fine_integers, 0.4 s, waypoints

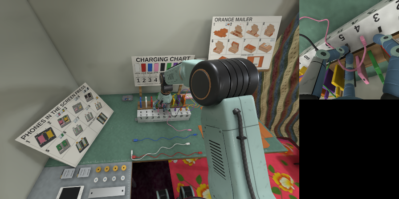R 531 45 116, 1 -1 -100, 90 44 0, 40, tips 0 -10 147, 53 31 147, -10 7 147. Base. Camera 53 200 695, 70 -8 -71, -12 -99 0
53130,4510,11632,16515,26610,-49,3979,0,-1026,14666,5309,3082,14681,-991,682,14702,0,0,0

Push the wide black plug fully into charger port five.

53087,4643,11070,16565,26660,-21,4465,0,-1638,14990,5317,3042,14665,-1229,149,14677,6,17,3
